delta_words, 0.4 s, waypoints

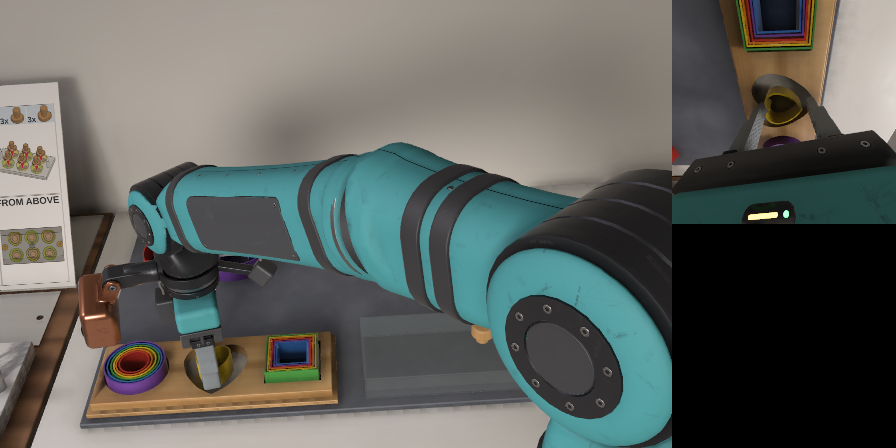R -198 689 719, 1 100 0, 23 0 -97, 60. Camera 734, -3 57 82, 100 6 0

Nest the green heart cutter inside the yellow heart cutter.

R right 15 up 25 away 23 cw 1
